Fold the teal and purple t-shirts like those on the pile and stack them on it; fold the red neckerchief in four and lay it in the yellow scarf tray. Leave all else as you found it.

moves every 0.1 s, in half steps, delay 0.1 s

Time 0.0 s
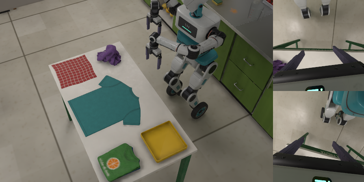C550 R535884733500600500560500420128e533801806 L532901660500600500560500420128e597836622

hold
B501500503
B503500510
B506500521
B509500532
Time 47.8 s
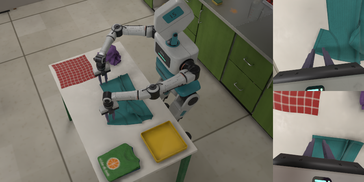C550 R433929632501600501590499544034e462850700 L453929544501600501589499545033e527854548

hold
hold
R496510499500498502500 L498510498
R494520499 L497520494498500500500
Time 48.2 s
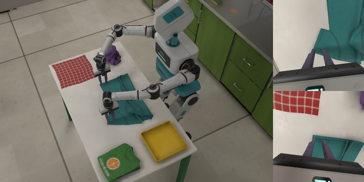C550 R433929632501600501590499544034e462850700 L452929544500600501589499545033e527854548

R494524497 L497524494
R492520497498500502500 L497520494
R496512499 L499512496
R498504502500500500497 L500506500
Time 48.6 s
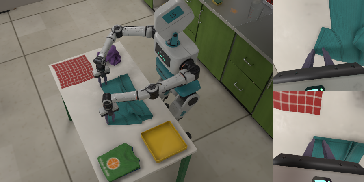C550 R432933632500600500589500545034e462852699 L452933542500600500589500545033e526856551

R500500500500500500496 L500502500500500502497
R500502500500500500508
hold
L500500500500500500496
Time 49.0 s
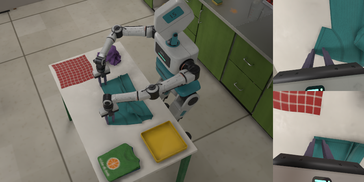C550 R432934632500600500589500545030e462852699 L452934542500600500589500545033e526856550

L500500500500500498509
hold
hold
hold
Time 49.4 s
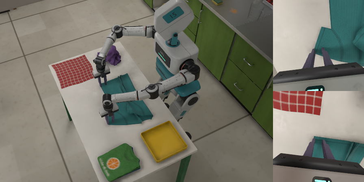C550 R432934632500600500589500545032e462852699 L452934542500600500589500545029e526857551

hold
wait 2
L500502500
R500504498 L500506500500502502500
L500508500
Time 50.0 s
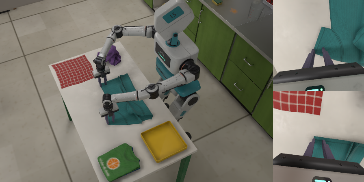C550 R432934632500600500589500545032e462852699 L452934542500600500589500545032e526857551

L500508500500500500500
R500506500
hold
R500506500
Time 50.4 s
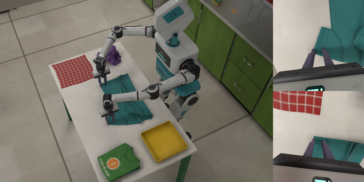C550 R432934632500600500589500545032e462852699 L452934542500600500590501544032e526857550

hold
R500506500500502500496 L500508500500500500495
R500508500
hold
R502506500 L500510500500500500497
L500510500500500500490
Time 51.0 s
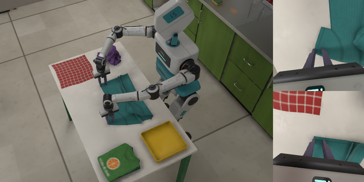C550 R432934632499600500590501544032e462852699 L452934542499600500590501544027e526857550

R500506500500500500497 L500508500
R500508500500498498490 L500508500500500498509
hold
R498506500500500500509
